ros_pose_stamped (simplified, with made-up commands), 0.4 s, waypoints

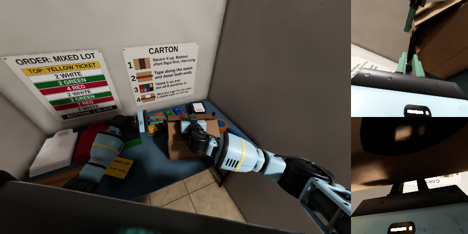R 574 9 240, 95 21 -23, -21 98 -1, 30. L 558 162 211, 40 -91 -9, -35 -6 -94, 15. Base. Head 9 41. Camera 96 12 649, 74 11 -66, 15 -99 0
right_pose: {position: {x: 0.5738, y: 0.0091, z: 0.2398}, orientation: {x: -0.087, y: 0.778, z: 0.064, w: 0.618}}
right_gripper: {position: 0.0301}
left_pose: {position: {x: 0.5582, y: 0.1624, z: 0.2115}, orientation: {x: -0.274, y: 0.685, z: -0.675, w: 0.021}}
left_gripper: {position: 0.0155}
base: {forward: 0.0000, left: 0.0000, turn_left: 0.000}
head: {pan: 0.149, tilt: 0.722}

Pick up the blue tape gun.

right_pose: {position: {x: 0.5639, y: 0.0087, z: 0.3151}, orientation: {x: -0.092, y: 0.794, z: 0.063, w: 0.598}}
left_pose: {position: {x: 0.5582, y: 0.1628, z: 0.2110}, orientation: {x: -0.274, y: 0.685, z: -0.675, w: 0.021}}
head: {pan: 0.152, tilt: 0.723}
